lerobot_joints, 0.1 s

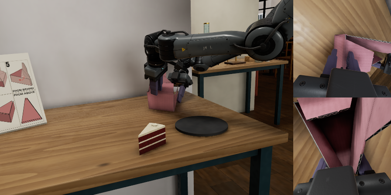R joints 37 -12 44 47 -41 -83 -69, 611 -127 20, 10 63 -77, 99 -16 0, 52. L joints 34 -17 4 59 -29 -78 24, 637 -4 89, 20 -38 -90, -19 -92 34, 25. Torso joints 486. Base. Camera 254 907 306, 41 -88 -24, -91 -41 -6
{"right_j1.pos": 37.4, "right_j2.pos": -12.4, "right_j3.pos": 43.7, "right_j4.pos": 47.5, "right_j5.pos": -40.8, "right_j6.pos": -83.5, "right_j7.pos": -69.1, "right_grip.pos": 55, "left_j1.pos": 33.9, "left_j2.pos": -16.6, "left_j3.pos": 3.7, "left_j4.pos": 59.4, "left_j5.pos": -28.6, "left_j6.pos": -78.3, "left_j7.pos": 24.2, "left_grip.pos": 27, "t1.pos": 485.6, "forward.pos": 0.0, "left.pos": 0.0, "turn_left.pos": 0.0}

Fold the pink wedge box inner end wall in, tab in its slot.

{"right_j1.pos": 37.3, "right_j2.pos": -12.6, "right_j3.pos": 43.6, "right_j4.pos": 47.7, "right_j5.pos": -40.9, "right_j6.pos": -83.3, "right_j7.pos": -69.1, "right_grip.pos": 64, "left_j1.pos": 32.8, "left_j2.pos": -14.5, "left_j3.pos": -6.9, "left_j4.pos": 60.4, "left_j5.pos": -23.2, "left_j6.pos": -78.2, "left_j7.pos": 27.9, "left_grip.pos": 28, "t1.pos": 485.4, "forward.pos": 0.0, "left.pos": -0.1, "turn_left.pos": 0.0}
